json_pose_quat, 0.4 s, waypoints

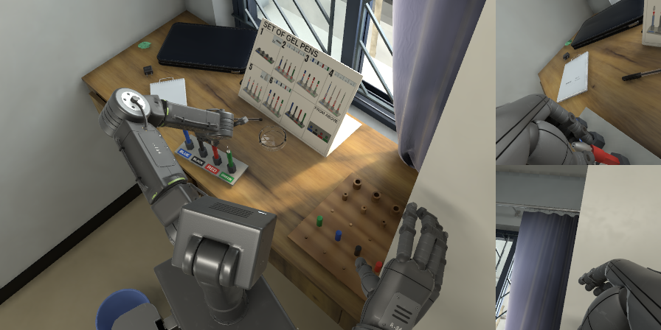R 236 -120 1640, 53 74 -42, 65 -3 76, 81, tips 13 -10 103, 18 89 104, 3 90 105, -11 90 102, -24 88 86. L 274 610 1009, 0 0 -100, 14 -99 0, 7, tips 13 -28 105, 20 -46 106, 5 -49 106, -9 -34 53, -18 -34 48. Base. Camera 5 -276 2165, 22 53 -82, 87 -49 -8
{"right": {"position": [0.236, -0.120, 1.640], "rotation": [0.014, 0.474, 0.698, 0.537], "gripper": 0.081, "thumb": [0.013, -0.010, 0.103], "index": [0.018, 0.089, 0.104], "middle": [0.003, 0.090, 0.105], "ring": [-0.011, 0.090, 0.102], "little": [-0.024, 0.088, 0.086]}, "left": {"position": [0.274, 0.610, 1.009], "rotation": [0.000, -0.997, -0.071, 0.001], "gripper": 0.007, "thumb": [0.013, -0.028, 0.105], "index": [0.020, -0.046, 0.106], "middle": [0.005, -0.049, 0.106], "ring": [-0.009, -0.034, 0.053], "little": [-0.018, -0.034, 0.048]}, "base": [0.000, 0.000, 0.000]}

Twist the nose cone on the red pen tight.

{"right": {"rotation": [0.013, 0.474, 0.697, 0.538]}, "left": {"position": [0.274, 0.611, 1.010], "rotation": [0.000, -0.971, 0.239, 0.001], "gripper": 0.000, "thumb": [0.013, -0.032, 0.104], "index": [0.020, -0.044, 0.105], "middle": [0.005, -0.047, 0.105], "ring": [-0.009, -0.034, 0.052], "little": [-0.018, -0.034, 0.047]}}
